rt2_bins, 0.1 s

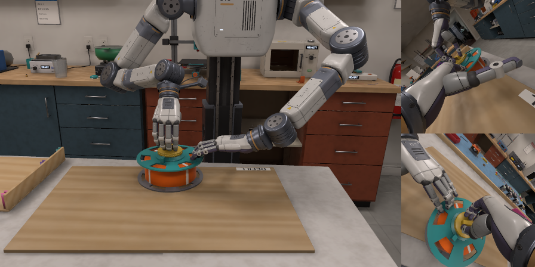R 375 -235 915, 0 1 -100, 99 -12 0, 21, tips 16 29 124, 21 65 126, 4 64 125, -12 65 121, -28 67 109. L 414 -112 855, -15 -37 -92, 35 85 -40, 87, tips 120 -12 55, 22 -112 122, 2 -117 119, -14 -120 116, -34 -118 92. Base. Camera 1322 -275 1280, -94 12 -33, 12 99 1

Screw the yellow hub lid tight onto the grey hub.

0 129 127 128 128 128 94 206 129 129 128 128 128 128 128 128 128 127 127 127 128 128 128 128 128 128 128 128 128 63 128 128 128 128 128 128 128 128 128 128 128 128 128 128 128 128 128 128
